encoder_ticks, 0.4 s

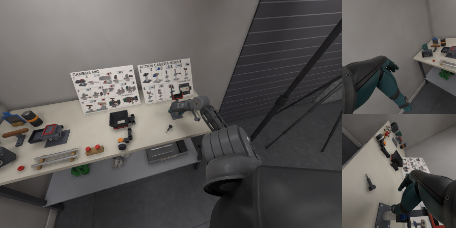R joints -36 8 73 120 62 -62 -63, 182 -681 958, 14 -48 -87, 99 3 15, 29, tips 15 16 125, 15 76 126, 6 44 74, -10 40 66. L joints 79 24 -47 93 47 -94 48, 632 81 1276, 13 -15 -98, -99 5 -14, 96, tips 15 12 123, 21 -106 124, 4 -106 125, -13 -107 122. Torso joints 405. Base. Head -86 46. Camera 166 -80 1571, 5 -69 -72, -100 -7 0
1637,2142,2878,3417,2757,1338,1326,29,15,16,125,15,76,126,6,44,74,-10,40,66,2942,2326,1511,3110,2579,983,2594,96,15,12,123,21,-106,124,4,-106,125,-13,-107,122,405,0,0,2048,1070,2573

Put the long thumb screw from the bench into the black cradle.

1700,2215,2847,3311,2733,1195,1620,26,15,18,125,15,75,126,5,44,74,-10,40,66,2942,2326,1511,3110,2579,983,2594,96,15,12,123,21,-106,124,4,-106,125,-13,-107,122,406,0,0,2048,1072,2574
